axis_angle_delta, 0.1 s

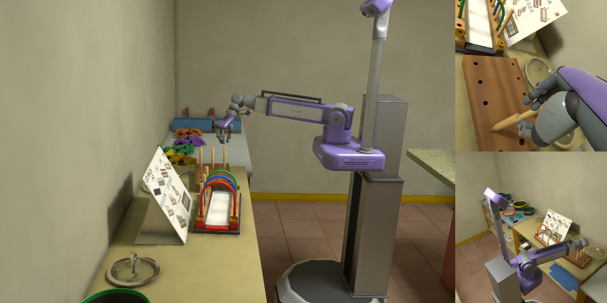R 610 -105 1040, 0 0 -100, 71 70 0, 23, tips 15 28 122, 23 66 123, 6 67 123, -8 31 78, -18 32 70. Base. Camera 657 2103 1659, -3 -96 -29, -100 2 2

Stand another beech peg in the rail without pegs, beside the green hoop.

position: 0.0 0.1 -0.2; gripper: 2.4; thumb: 0.0 0.0 0.0; index: 0.0 0.1 0.0; middle: 0.0 0.0 0.0; ring: 0.0 0.0 -0.1; little: 0.0 0.0 0.0
base: 0.0 0.0 0.0
